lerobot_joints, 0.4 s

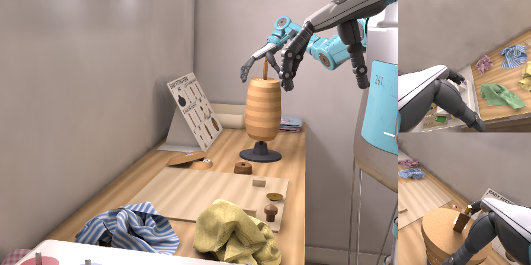R joints -11 67 69 51 77 -105 -42, 224 -705 1076, -4 36 -93, 100 -7 -7, 96, tips 15 -21 118, 21 115 119, 4 116 120. L joints 60 65 -21 130 71 -105 46, 409 319 1203, 0 0 -100, -100 0 0, 96, tips 15 12 123, 21 -106 124, 4 -106 125. Torso joints 378. Base. Camera 685 982 1289, -13 -96 -24, -99 13 2
{"right_j1.pos": -11.0, "right_j2.pos": 67.4, "right_j3.pos": 68.9, "right_j4.pos": 50.9, "right_j5.pos": 77.1, "right_j6.pos": -105.2, "right_j7.pos": -42.1, "right_grip.pos": 100, "right_thumb_x.pos": 15.4, "right_thumb_y.pos": -21.4, "right_thumb_z.pos": 117.6, "right_index_x.pos": 21.3, "right_index_y.pos": 115.1, "right_index_z.pos": 119.0, "right_middle_x.pos": 3.8, "right_middle_y.pos": 115.8, "right_middle_z.pos": 120.2, "left_j1.pos": 59.9, "left_j2.pos": 65.2, "left_j3.pos": -20.6, "left_j4.pos": 129.7, "left_j5.pos": 71.4, "left_j6.pos": -104.6, "left_j7.pos": 45.7, "left_grip.pos": 100, "left_thumb_x.pos": 15.2, "left_thumb_y.pos": 12.0, "left_thumb_z.pos": 123.1, "left_index_x.pos": 21.2, "left_index_y.pos": -105.7, "left_index_z.pos": 124.2, "left_middle_x.pos": 4.1, "left_middle_y.pos": -106.2, "left_middle_z.pos": 125.3, "t1.pos": 378.3, "forward.pos": 0.0, "left.pos": 0.0, "turn_left.pos": 0.0}

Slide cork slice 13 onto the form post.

{"right_j1.pos": -22.4, "right_j2.pos": 63.5, "right_j3.pos": 77.3, "right_j4.pos": 72.7, "right_j5.pos": 85.6, "right_j6.pos": -107.5, "right_j7.pos": -24.5, "right_grip.pos": 100, "right_thumb_x.pos": 15.6, "right_thumb_y.pos": -21.6, "right_thumb_z.pos": 117.4, "right_index_x.pos": 21.3, "right_index_y.pos": 115.9, "right_index_z.pos": 118.8, "right_middle_x.pos": 3.9, "right_middle_y.pos": 115.9, "right_middle_z.pos": 120.1, "left_j1.pos": 59.8, "left_j2.pos": 65.2, "left_j3.pos": -20.6, "left_j4.pos": 129.7, "left_j5.pos": 71.3, "left_j6.pos": -104.5, "left_j7.pos": 45.7, "left_grip.pos": 100, "left_thumb_x.pos": 15.1, "left_thumb_y.pos": 12.0, "left_thumb_z.pos": 123.1, "left_index_x.pos": 21.2, "left_index_y.pos": -105.7, "left_index_z.pos": 124.2, "left_middle_x.pos": 4.1, "left_middle_y.pos": -106.2, "left_middle_z.pos": 125.3, "t1.pos": 378.8, "forward.pos": 0.1, "left.pos": 0.0, "turn_left.pos": 0.0}
